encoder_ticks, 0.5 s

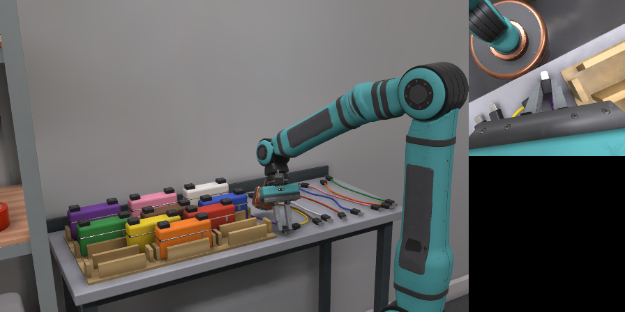R joints 5 -6 125 12 84 24, 462 10 21, -38 25 -89, 55 84 0, 19. Base. Camera -441 1145 645, 67 -69 -27, -72 -69 -3
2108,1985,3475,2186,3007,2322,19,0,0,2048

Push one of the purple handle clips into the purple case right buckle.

2086,1945,3364,2126,3040,2442,0,0,0,2048
